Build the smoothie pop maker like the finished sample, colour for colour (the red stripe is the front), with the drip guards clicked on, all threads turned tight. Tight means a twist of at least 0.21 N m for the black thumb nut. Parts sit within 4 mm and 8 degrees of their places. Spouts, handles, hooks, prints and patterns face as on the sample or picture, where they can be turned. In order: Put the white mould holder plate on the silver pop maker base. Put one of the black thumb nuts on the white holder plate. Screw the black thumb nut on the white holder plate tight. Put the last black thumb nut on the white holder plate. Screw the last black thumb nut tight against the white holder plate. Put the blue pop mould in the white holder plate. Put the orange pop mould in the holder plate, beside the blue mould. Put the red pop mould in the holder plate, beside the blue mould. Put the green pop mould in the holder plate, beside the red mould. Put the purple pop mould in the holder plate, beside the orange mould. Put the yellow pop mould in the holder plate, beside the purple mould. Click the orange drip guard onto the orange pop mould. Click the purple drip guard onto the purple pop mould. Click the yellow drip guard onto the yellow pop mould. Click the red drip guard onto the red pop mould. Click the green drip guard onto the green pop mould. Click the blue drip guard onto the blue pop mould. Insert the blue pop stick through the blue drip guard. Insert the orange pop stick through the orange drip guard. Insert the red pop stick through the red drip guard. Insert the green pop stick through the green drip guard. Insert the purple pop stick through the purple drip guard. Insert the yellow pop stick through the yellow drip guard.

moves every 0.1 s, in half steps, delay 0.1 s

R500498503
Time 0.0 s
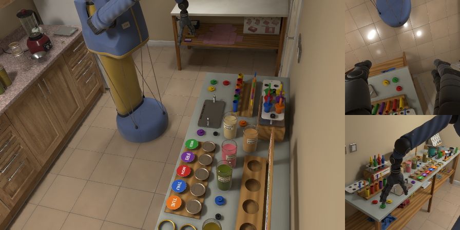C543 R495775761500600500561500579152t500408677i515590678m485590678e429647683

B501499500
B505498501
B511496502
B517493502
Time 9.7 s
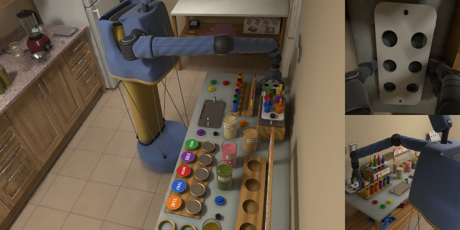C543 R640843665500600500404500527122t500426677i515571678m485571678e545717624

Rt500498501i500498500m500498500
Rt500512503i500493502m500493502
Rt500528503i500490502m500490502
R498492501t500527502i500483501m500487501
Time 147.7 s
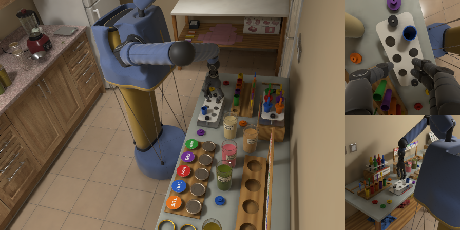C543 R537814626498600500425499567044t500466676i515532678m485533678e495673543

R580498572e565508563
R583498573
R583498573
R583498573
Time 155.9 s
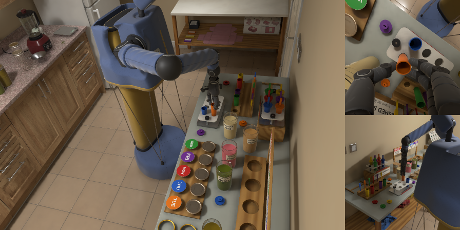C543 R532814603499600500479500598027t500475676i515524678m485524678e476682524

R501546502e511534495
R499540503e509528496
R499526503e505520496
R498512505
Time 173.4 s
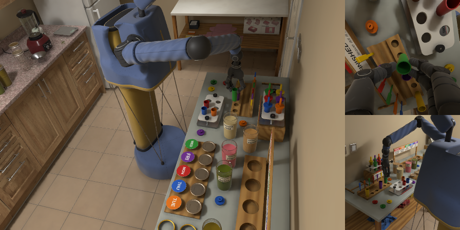C543 R564807636500600500426500568027t500475676i515525677m485525678e507676555

R395478514e466478473
R392486513e468486473
R392492513e473492473
R401498513e479498477
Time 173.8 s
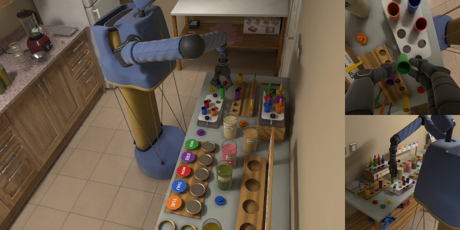C543 R542804638500600500426501568027t500475676i515525677m485525678e500672549

R413502512e484500483
R437506510e490508487
R462510508
R483510505
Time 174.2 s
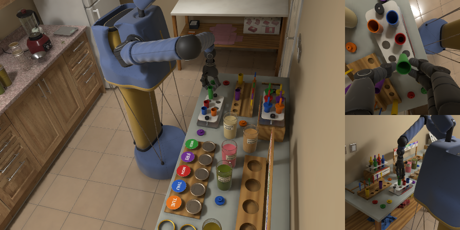C543 R528805639500600500426500568027t500475676i515525677m485525678e499672547

R495504502
hold
hold
hold
hold
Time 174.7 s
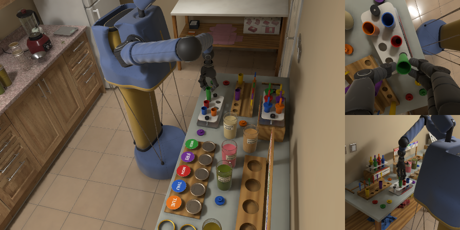C543 R527806639499600500426500568027t500475676i515525677m485525678e499673547

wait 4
R499506503
R500514504
R500516504502500499500
R499514503
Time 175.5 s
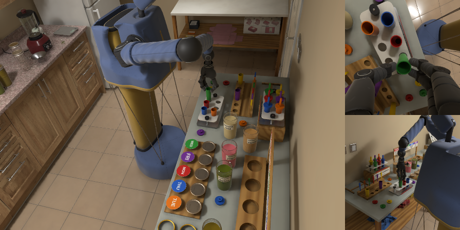C543 R527809640499600500426499568027t500475676i515525677m485525678e500675547

R498514501
R499512503
R500508504
hold
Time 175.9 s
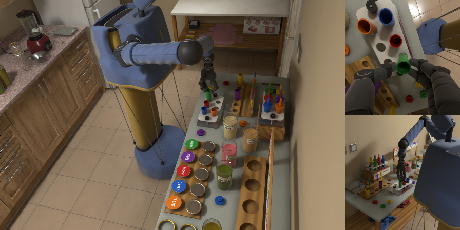C543 R527812640500600501426499568027t500475676i515525677m485525678e501678546

R499498503
hold
R499498503
R499508503
R499520503
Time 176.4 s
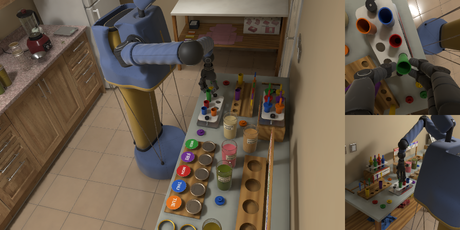C543 R527813640500600501426499568027t500475676i515525677m485525678e501679546

R499536503e513528501
R499546503e516534502
R499540503
R498528501
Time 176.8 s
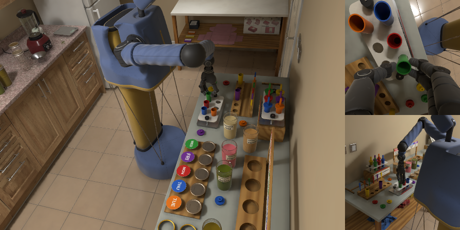C543 R527821640499600501426499568027t500475676i515525677m485525678e504685547

hold
R497502503
hold
hold
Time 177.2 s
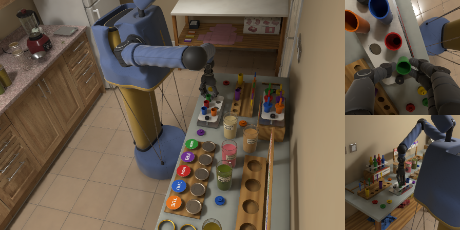C543 R527823640500600501426499568027t500475676i515525677m485525678e505686547

Rt500509497i500493499m500493498
Rt500503499i500498499m500497499
Rt500499500i500501500m500501500
Rt500498500i500502500m500502500
Rt500497500i500503500m500503500
Rt500496500i500504500m500504500
Rt500494500i500506500m500505500
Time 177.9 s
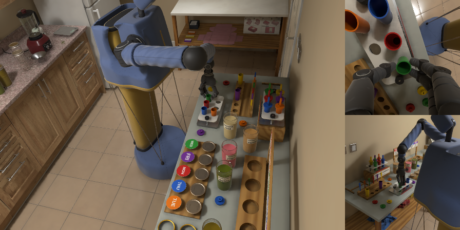C543 R527823640500600501426499568034t500472676i515528678m485528678e505686547

Ri500504500
Rt500496500
R501490502
R501480502
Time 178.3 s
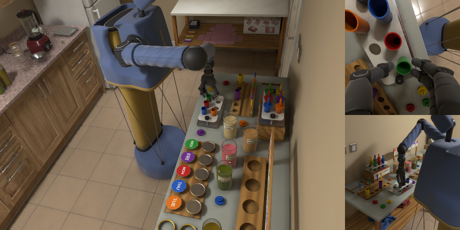C543 R527823640500600501426499568043t500466676i515532678m485532678e504686547

R502468504
R507462506
R526468508
R549478511
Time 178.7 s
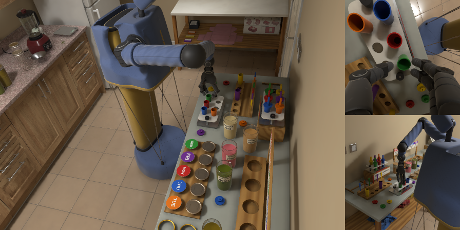C543 R530816640500600501426499568044t500466676i515532678m485532678e503681547

R573486518e519490529
R593490522498500501500
R605492524
R607496525
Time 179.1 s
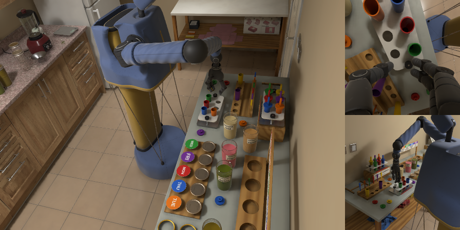C543 R548814644499600500426499568044t500466676i515532678m485532678e509680555

R605498524
R602498523e536508547
R592498520
R579498520498500496500
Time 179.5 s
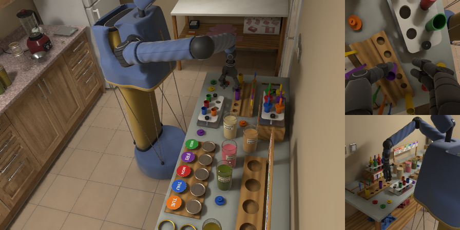C543 R570814648498600500426499568044t500466676i515532678m485532678e517682566

R555498515
R533498510
R515498504
hold
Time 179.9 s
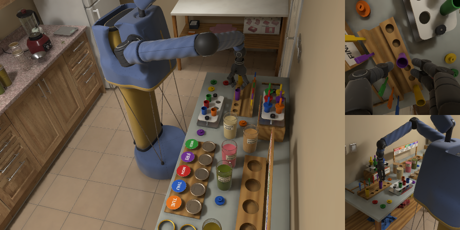C543 R578814650499600500427499568044t500466676i515532678m485532678e520683570

hold
hold
hold
hold
hold
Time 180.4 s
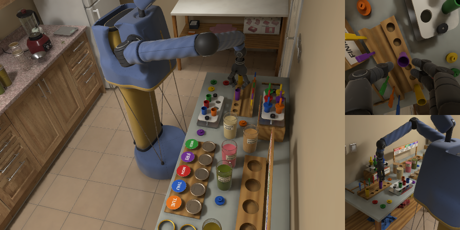C543 R578814650500600500427500568044t500466676i515532678m485532678e520683570

R499506503
R499518503
R497534503
R497544503
R496538502e509526500
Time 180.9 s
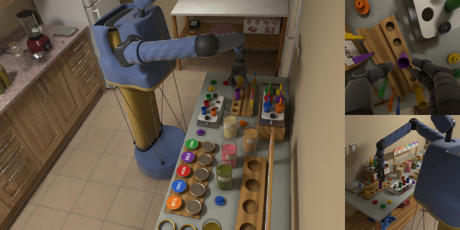C543 R578819650500600500426500568044t500466676i515532678m485532678e522687570

R498524501e505514502
R499510503
hold
hold
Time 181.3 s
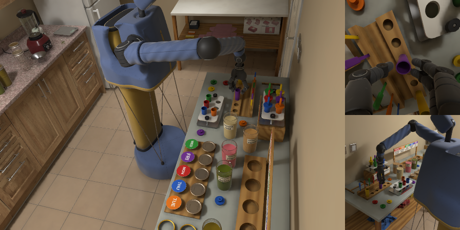C543 R578824650500600500427500568044t500466676i515532678m485532678e523689571

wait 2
Rt500507500i500493500m500492500
Rt500511500i500489500m500489500
Rt500511500i500489500
Rt500502500i500498500m500498500
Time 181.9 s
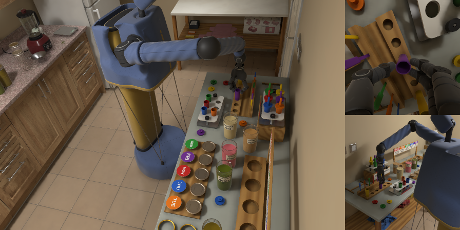C543 R578824650500600500427500568029t500473677i515525678m485525678e523689571

Rt500506497i500497498m500496498
Rt500511496i500493497m500492497
R499494503t500512496i500492497m500491497
R499484503t500512496i500490497m500490497
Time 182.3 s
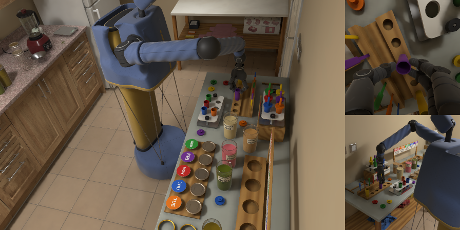C543 R578824650500600500427500568028t500475676i515525677m485525678e522689571

R499470503
R499456503
R495452498500504500500m500490497
R485458491500508500500
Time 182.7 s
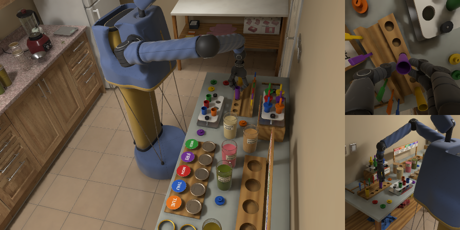C543 R578816650500600500427500569027t500475676i515525677m485524678e520684570

R470468481500512500500
R452472466500518500500e465480456
R438472453499524503500e455480443
R426474445499526503500
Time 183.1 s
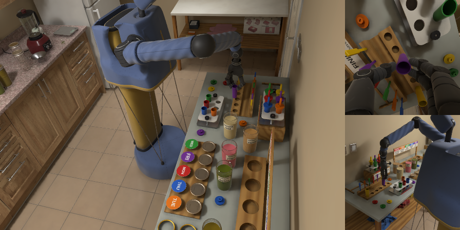C543 R569810642500600500437500577027t500475676i515525677m485524678e513679560

R418478442499528503500
R416478439499530503500
R419480442501530502500e432492430
R422484443499528503500
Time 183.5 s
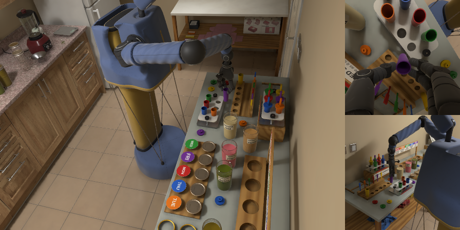C543 R551806629500600500454500589027t500475676i515525677m485524678e499678545

R428490451499524503500
R440496459499520503500
R458502470499514503500
R476506485498510501500
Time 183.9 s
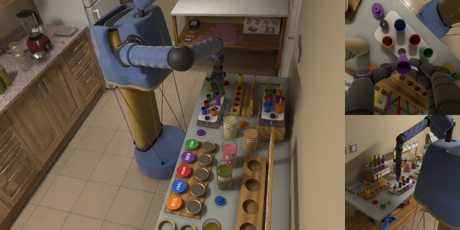C543 R539805620499600500468500595027t500475676i515525677m485524678e488678534

R489508494
hold
hold
R497496503501500502500
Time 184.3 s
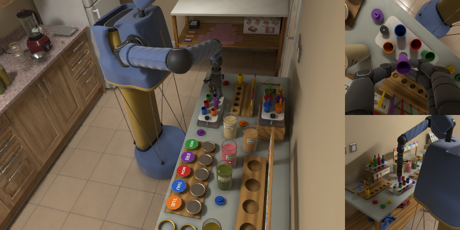C543 R537806618499600500470500596027t500475676i515525677m485524678e487679533

hold
R499498503
hold
hold
hold
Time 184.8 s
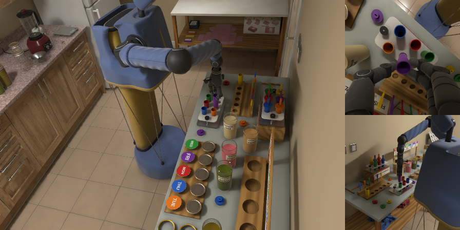C543 R537806618498600500470499596027t500475676i515525677m485524678e487679533

hold
R502502504501500497500
R502508504
R499510503501500497500
R499510503e498508495
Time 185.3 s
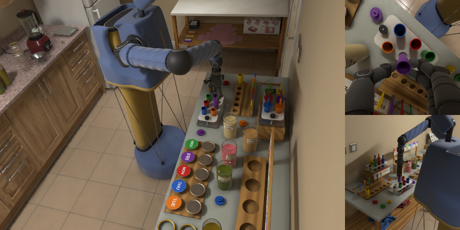C543 R537808619500600501470499596027t500475676i515525677m485524678e487681532

R499510503e498504496
R501510502
R502510504
R500510504
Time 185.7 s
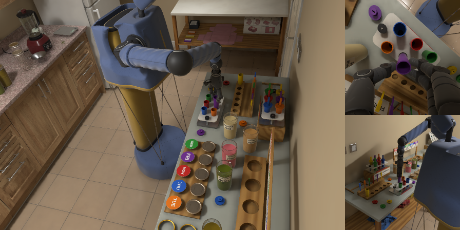C543 R538811619500600501470499596027t500475676i515525677m485524678e488682533

R499506503
hold
hold
hold
R499508503
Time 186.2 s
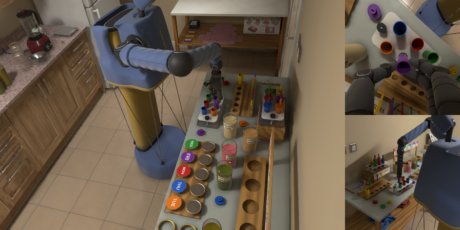C543 R538812619500600501470499596027t500475676i515525677m485524678e488682533

R499520503
R499536503
R499546503
R499542503
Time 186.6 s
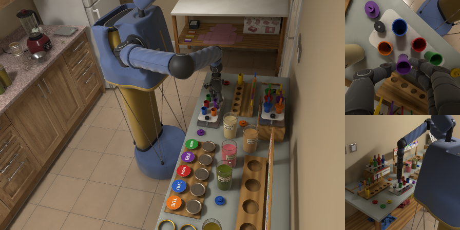C543 R538819618500600501470499596027t500475676i515525677m485524678e490688532

R499528503
R499510503
hold
R499500503
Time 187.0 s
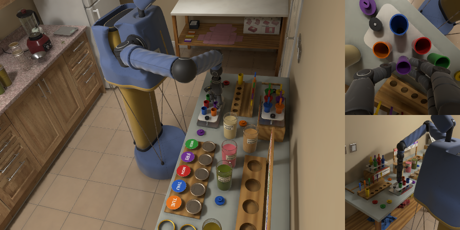C543 R538823619500600501470499595027t500475676i515525677m485524677e491691532

hold
Rt500509498i500493499m500492498
Rt500503499i500498499m500497499
Rt500499500i500501500m500501500
Rt500498500i500502500m500502500
Rt500497500i500503500m500503500
Rt500496500i500504500m500504500
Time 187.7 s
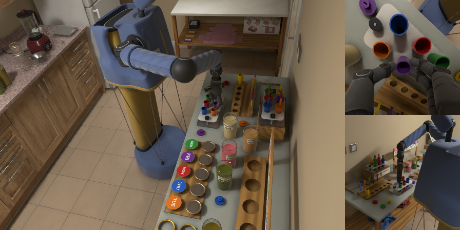C543 R538823619500600501470499596032t500472676i515527677m485526678e491691532

Rt500495500i500506500m500506500
R499496503t500496500i500504500
R499494503
R499486503t500498500e495490498
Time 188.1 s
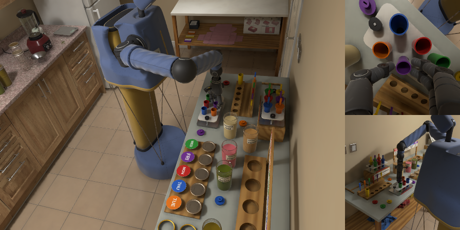C543 R538823619500600501470499596041t500468676i515532677m485531678e491691532

R500476504i500501501e493482499
R504466509e495478502
R509462516e499480507
R522468534e519484524
